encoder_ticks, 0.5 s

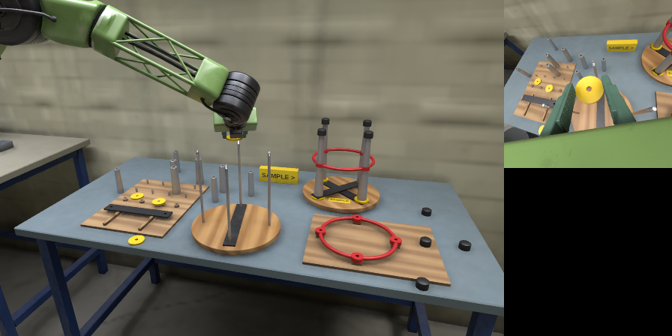R joints 9 57 62 57 73 66, 1104 38 297, 12 80 -59, 99 -15 -1, 45. Torso joints 655. Base. Camera 917 -926 584, 22 90 -37, 97 -25 -2
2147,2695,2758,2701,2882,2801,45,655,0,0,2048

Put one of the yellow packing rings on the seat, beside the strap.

2173,2793,2542,2690,2909,2924,35,655,0,0,2048
